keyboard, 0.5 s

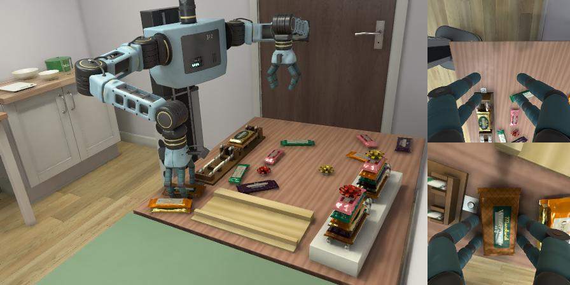R -134 530 880, 1 100 0, -23 0 -97, 56, tips 19 -37 131, 19 36 131, -19 37 131, -19 -35 131. L 234 374 1309, 0 100 -1, 84 0 -54, 53, tips 18 34 131, 19 -35 131, -19 -35 131, -19 34 131. Base. Camera 544, -3 41 91, 100 8 0

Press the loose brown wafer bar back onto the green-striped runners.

R> d1 r4 x20 thumb 0 8 -2 index 0 -9 -2 middle 0 -9 -2 ring 0 12 -2
